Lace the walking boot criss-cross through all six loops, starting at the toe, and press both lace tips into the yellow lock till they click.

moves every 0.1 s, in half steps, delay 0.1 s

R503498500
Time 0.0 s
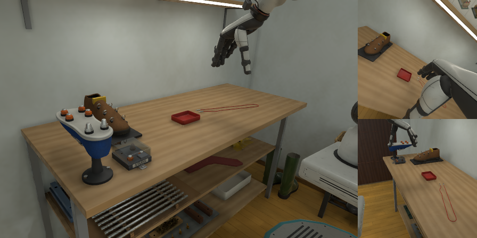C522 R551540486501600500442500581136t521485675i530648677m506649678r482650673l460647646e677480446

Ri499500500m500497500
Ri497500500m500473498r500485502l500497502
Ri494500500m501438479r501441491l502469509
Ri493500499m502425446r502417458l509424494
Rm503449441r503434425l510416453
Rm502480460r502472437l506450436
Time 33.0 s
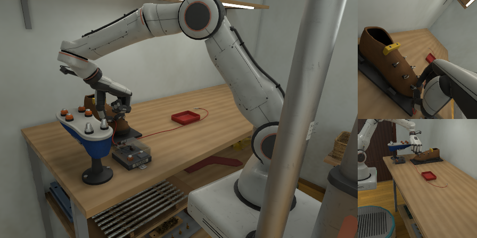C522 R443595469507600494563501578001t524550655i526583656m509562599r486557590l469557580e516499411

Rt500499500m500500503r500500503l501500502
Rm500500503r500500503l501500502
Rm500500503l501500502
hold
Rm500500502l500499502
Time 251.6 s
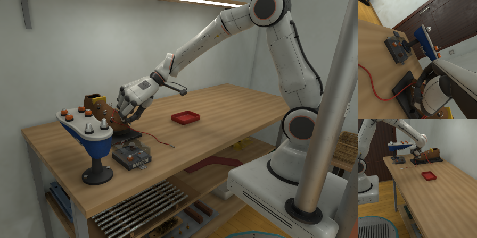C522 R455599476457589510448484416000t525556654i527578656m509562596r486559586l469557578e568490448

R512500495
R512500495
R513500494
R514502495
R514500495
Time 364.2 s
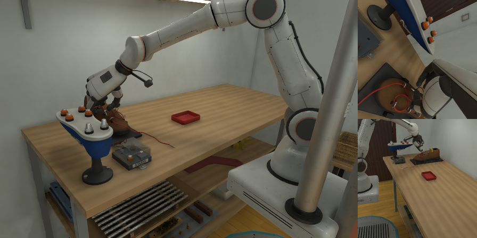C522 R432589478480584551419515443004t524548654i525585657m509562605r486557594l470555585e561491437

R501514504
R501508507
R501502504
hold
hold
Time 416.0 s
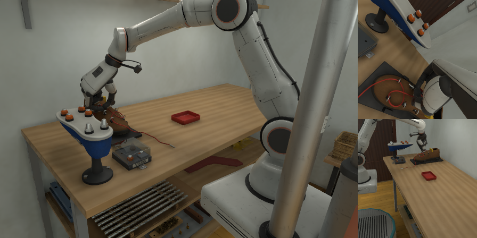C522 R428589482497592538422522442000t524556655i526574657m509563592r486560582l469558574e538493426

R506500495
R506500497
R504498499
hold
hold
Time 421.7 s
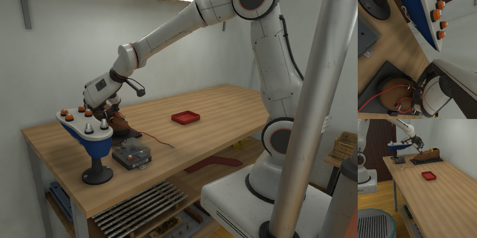C522 R431593478492579560413523457000t524553654i526582657m509562605r486557594l469555584e548486416

Rt500503500i500495500
Rt500503500i501495500
Rt500503500i501495500
Rt500500499i500498499
Rt500502498i500497497m500500496r500500496l501501497
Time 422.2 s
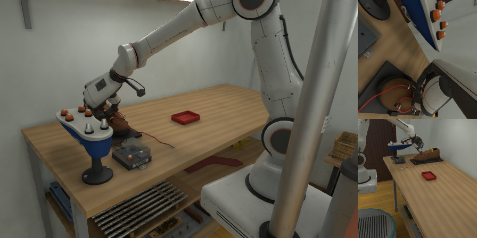C522 R431593478492579560413523457000t524555655i526577658m509562605r486557594l469555584e548486416

Rm500499495l501501496
Rt500504499i500497499m500500495r500500496
Rt500503499i500498500m500500495r500500496l501501497
R501498501t500502499i500499500m500500496r500500496l500501497
Rm500501497r500501497l500501497
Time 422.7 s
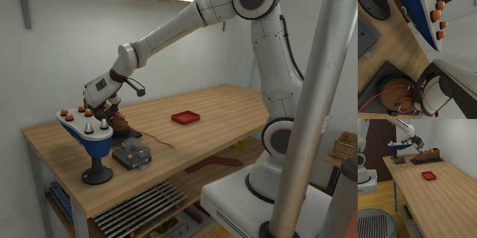C522 R432593478492579560413523457000t524555654i526576656m510562597r486557587l470557579e548486416

Rl500500499
hold
R503500500499502499500t500503499i500498500r499501499
Rm500500499r499501498l501500499
R503500497497502497500m500500498
R504500496493504495500t501503499r500501498l500501498
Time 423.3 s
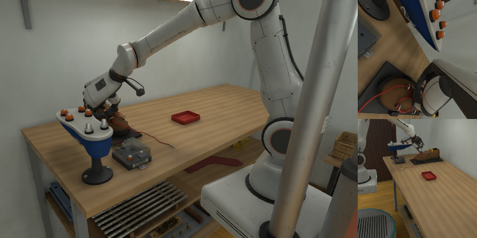C522 R432593478493580560412524458000t524555654i526576656m510563595r486559585l470557577e547487416

R505498493489506491500
R503496492486506488500t501502499i500499499m499500500r500501500l501500500
R502496490484506485500m499500501r500500501l501499501
R503496492481508482500m500500502r500500502l501499502
R503494492477506480500
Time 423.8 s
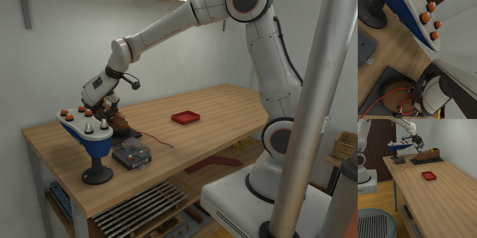C522 R433593475505587550413528460000t525555654i526576656m509563595r486559584l470558576e542489419

R505494490474506480500
R506494489474504480500
R506496489475502482500t500503499i500498500
R508498488478502485500i501497499m500500499r500500499l500500499
R509498483481502488500m500500498r500500498l500501498
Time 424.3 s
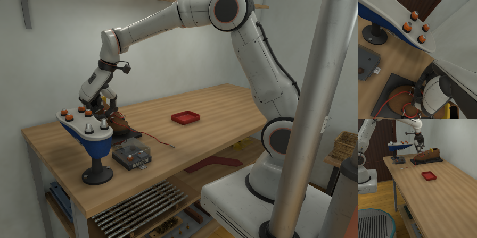C522 R435593471523593529417534456000t524556654i526576657m509563596r486559585l470557577e533496425

R511498482488500492500t501504498m500501497r500501497
R511500482493500495500t501503498i500497499l501501498
R511500485t501502499i500498499m499500500r499500500l501500500
R508500490m500499502r500499502l501499501
Rm500499503l500499502
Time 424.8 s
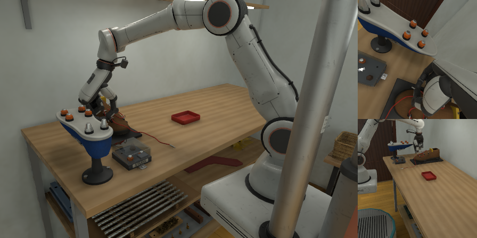C522 R437593467528594521419535453000t525555655i527576657m509563593r486559583l470558575e533496426

R503498497r500500502
hold
hold
hold
hold
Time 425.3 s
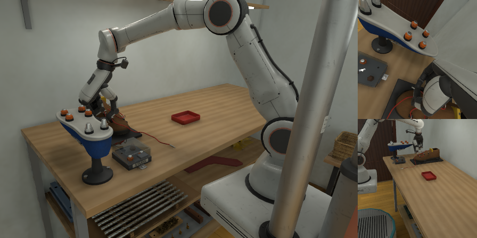C522 R437594466528594521419535453000t525555655i527576657m509562596r486559585l469557577e533496425

hold
R503498497497506503500
R504496496495510507500
R507494493494518511500
R510496491491524514500
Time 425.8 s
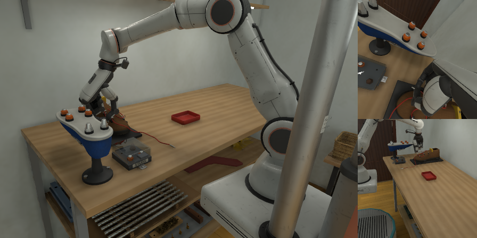C522 R437593465525595516414530459000t525555655i527576657m509562596r486559585l469557577e535494425

R509496489491528517500
R508494488491532517500
R505492487494534517500t501503498
R499494490496534517500t501504498r500500499l501500500
R496494490498534515500i500497499m500500499l501500499
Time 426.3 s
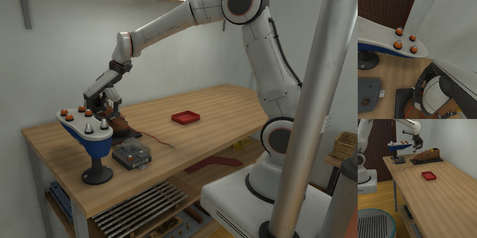C522 R437593462514599503402514486000t525555654i527576657m509562596r486559585l469557577e545488420

R495492488499534514500m500501498r500501498l501501498
R492490491499534511500m500501497r500501497
R486490494501534510500l500501498
R479490498502534509500m500500498
R473488500503536506500
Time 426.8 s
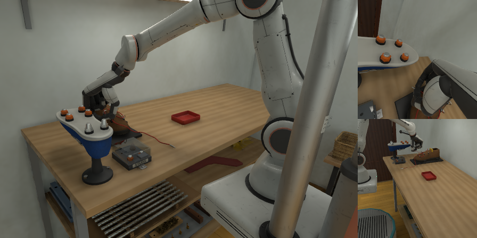C522 R433591460504600499402504519000t525555655i526576657m509563592r486560582l469559574e550486415

R469488504503538503500
R466488507503538503500
R464492508503536503500
R461494511504536502500
R460498512504538502500
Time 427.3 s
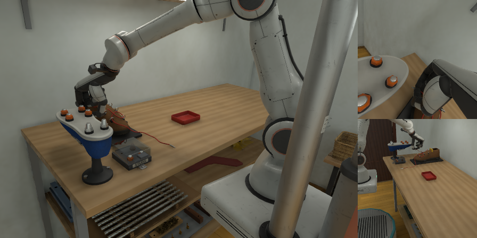C522 R423589461501600499415501552000t525555655i526576657m509563592r486560582l469559574e544487414

R458500514503538500500
R460502515503536500500
R464502514503532500500
R474500510503524500500
R484498506503516500500
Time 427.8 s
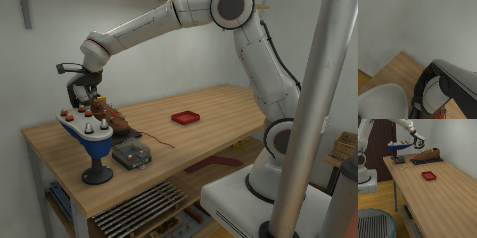C522 R412590465500600499435501576000t525555655i526576657m509563592r486560582l469559574e533493415

R494498503503508500500
hold
Ri500498499m500500501
Rt500503498i500499499m500500502r500500502l501499502
Rm500499503r500499502
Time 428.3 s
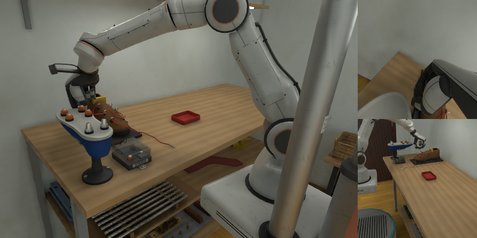C522 R411590465500600500438500578000t525555655i526576657m509563593r486560582l469558575e531494415

Rm500499503r500499502l501499502
R507500499500494500500r500499502l501499502
R511500498499488501500
R520504495497480503500
R527506494496472504500
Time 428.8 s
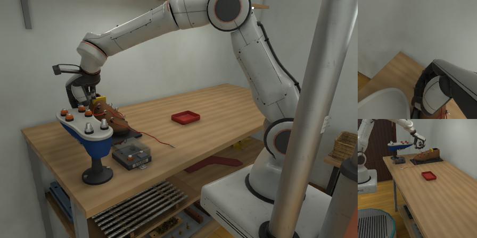C522 R413591465500600499431500572000t524556654i526576657m509562595r486558586l470557578e534493415

R530508492494466505500
R532510490491466505500t501503499i500497499
R530516486491468505500r499501499l500501499
R528522483493470504500t501504498m500501499r499501498l500501498
R524528478493472504500m500501498r500501497l500501498
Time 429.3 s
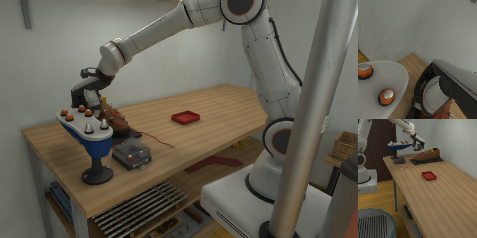C522 R420595461498600494412501548000t525556654i526576657m509562595r486559585l469558577e542489417

R521530476493474504500m500501497r500501497l500501498
R520530477494480503500
R517530477494486503500
R515530475
R515532478
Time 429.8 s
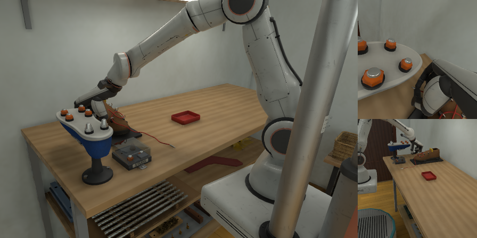C522 R425604454497599489406501533000t525556654i526576657m510563592r486560582l469559575e542489418

R511528479
R509526481t501502499i500498500m500500501r500500501l501499501
R508524482m500499503r500499502l501499502
R504522486i500498499r500499502
R503518489m499500503r500499502
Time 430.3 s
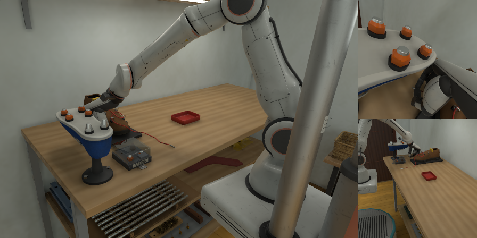C522 R426612450497599489406501533000t525555655i526576657m510562594r486559584l469558576e541489417

R502514490
R500508494
R501504499
Rt500503499i501497499m500500501l501500501
hold
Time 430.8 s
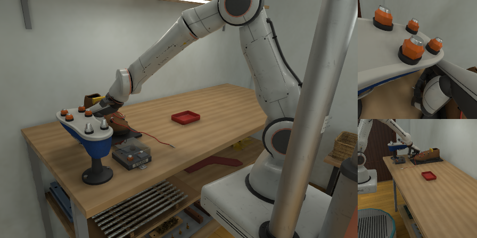C522 R426614448497599489406501533000t525556655i526576657m509562596r486559585l469557577e540490417

hold
hold
R501500499
Rt500502499r500500501
R503500500t500500499i500500499m500500502r500500502l501499502
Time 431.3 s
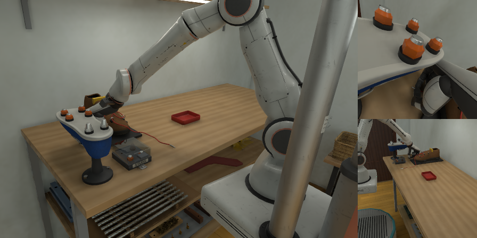C522 R426614448497599489406501533000t525556655i527576657m509562596r486559586l470557578e540490417

R503500500t500497499i499505499m500499505r500498504l501498504
Rt500494500i499508500m500500508r500499507l500499506
Ri499507500m500500507r500499506l500499505
Rm500500503r500500503
Rt500498500i499502500m500500501
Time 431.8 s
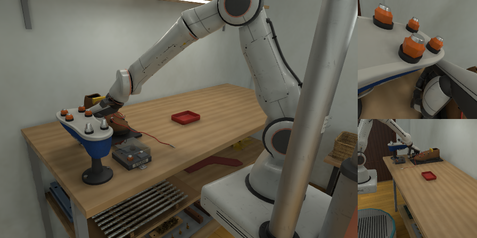C522 R426615448497599489406501533001t525550654i526584656m509562605r486557593l470555584e540490417

hold
hold
hold
hold
hold
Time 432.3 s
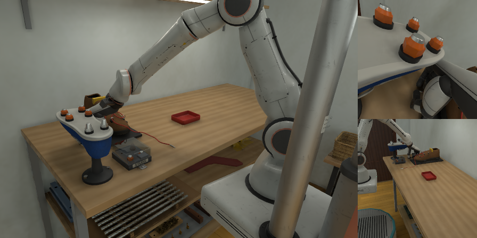C522 R426615448497599489406501533002t525549654i525584656m509562605r486557593l470555585e540490417

hold
Ri500500501
hold
hold
hold
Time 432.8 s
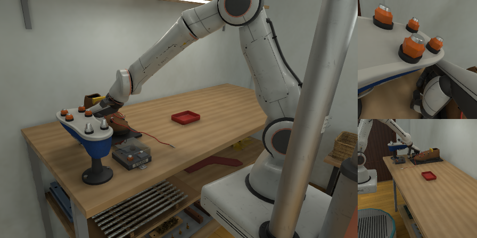C522 R426615448497599489406501533003t525549654i526584657m509562605r486557593l470555585e540490417

R501496499t500501500
R503492500
R501484501
R501476504i500500499
R500468506
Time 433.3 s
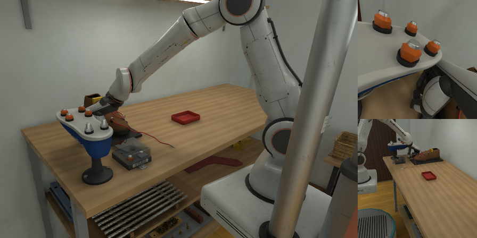C522 R426612449497599489406501533002t525550654i525584657m509562605r486557593l470555585e541489417

R498462510
R495458515
R494460517
R494468514
R495478510
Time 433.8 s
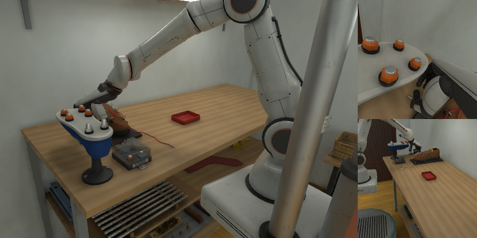C522 R424602452497599489406501533002t525550654i526584656m509562605r486557593l470555585e543488417

R498488504
hold
hold
hold
hold
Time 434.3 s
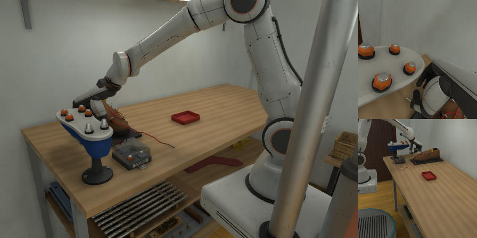C522 R424601453497599489406501533002t525550654i526584656m509562605r486557593l470555585e543488417

R503498500
hold
hold
hold
hold
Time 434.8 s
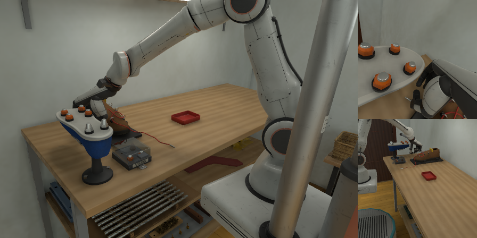C522 R424601453497599489406501533002t525550654i526584656m509562605r486557593l470555585e543488417

R501490507501494499500
R501482516504490499500
R499470528506484497500
R498460537506476495500
R497456541509468492500
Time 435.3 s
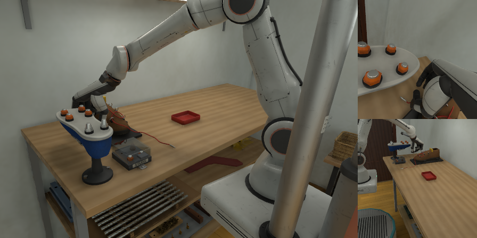C522 R423595459501600492402502521002t525550654i526584656m509562605r486557593l470555585e542489419

R495456539512462492500
R495462537515460489500
R497464532516456488500
R496470528516454488500
R497472527517454490500
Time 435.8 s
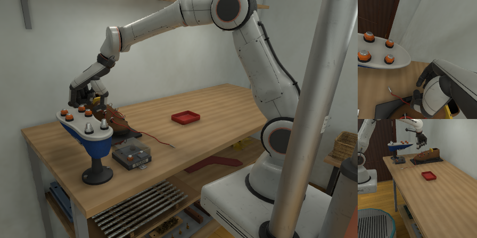C522 R422586469511599509402512482002t525550654i526584656m509562605r486557593l470555585e535494425

R499480523519456491500
R502488520523454493500
R503496519524456494500
R505500517524456494500
R505502517523460495500
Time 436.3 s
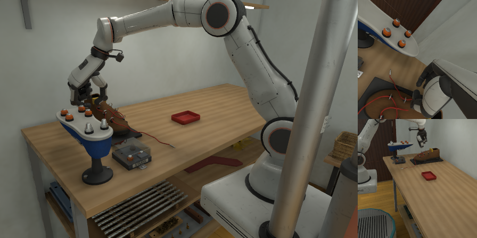C522 R422583477508593535420527447002t525550654i526584656m509562605r486557593l470555585e531498427

R505500514521464497500
R504500510517472498500
R503500506510482499500
R503498503504492499500
hold
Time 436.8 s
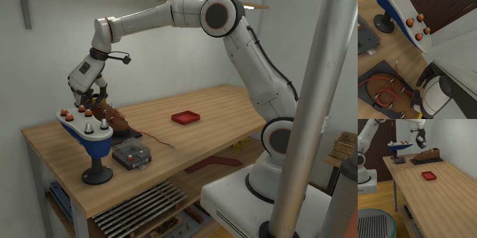C522 R422583480500588548434536434002t525550654i526584656m509562605r486557593l470555585e531498426

hold
hold
R504502502499502499500
R506506503497502497500
R507512507496504493500
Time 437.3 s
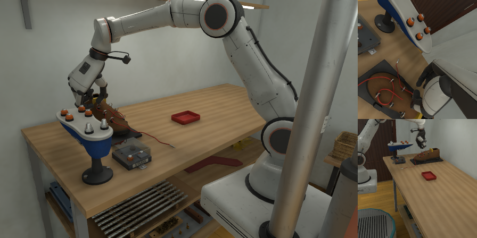C522 R422584480502588547434536434002t525550654i526584656m509562605r486557593l470555585e530498427

R507516510495506491500
R507520510495504491500
R507518510495504491500
R505514509
R504510507
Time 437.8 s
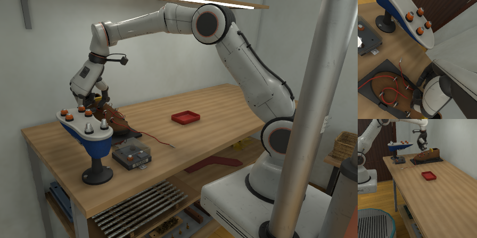C522 R424590483511590542434538435002t525550654i526584656m509562605r486557593l470555585e525503430

R504506504500500500500
hold
R503500500
hold
hold
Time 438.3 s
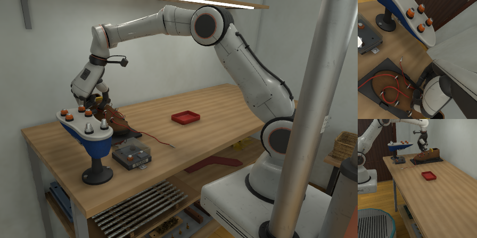C522 R424591484511590542434538435002t525550654i526584656m509562605r486557593l470555585e525504431

hold
R501502499
R501504499t500502500i500498500
Rt499504500i500496500
Ri500495500
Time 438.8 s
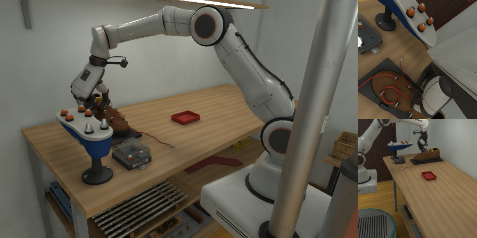C522 R424592483511590542434538435000t524552654i526583656m509562605r486557593l470555585e525504431

Rt500504500i501495500
Ri500495500
Rt500503500i500495500
Rt500503500i500495500
Rt500504500i501495499
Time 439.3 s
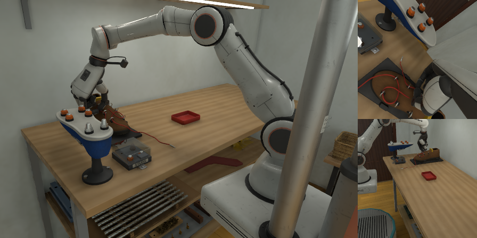C522 R424592483511590542434538435000t524556655i526576657m509562605r486557593l470555585e525504431

Rt500504500i501495499
Rt500505500
Rt500501499i500498499
Rt501504498i501495497m500500498r500500498l500501498
Rt501505497i501494496m500499495r500500496l501500496
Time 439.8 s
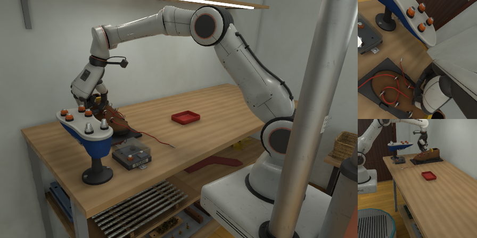C522 R424592483511590542434538435000t524557655i527575658m509562605r486557593l470555584e525504431

Rr500500496l501501496
Rm500500495r500500496l501501496
Rm500500495r500500496l501501496
Rm500500496r500501496l500501497
R503496500503500503500m500500496r500501496l500501497
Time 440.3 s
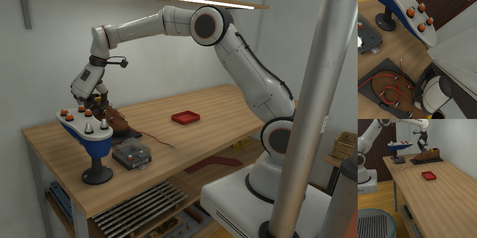C522 R424592483511590542434538435000t524557655i526575658m509561596r486557586l470557577e525504431

R504492499504498507500m500501496r499501497l500501497
R506488497506498513500r499501497
R506484497508498517500m500502498r499502498l500501499
R507482496510496520500l500501499
R507482496512496522500r500502499
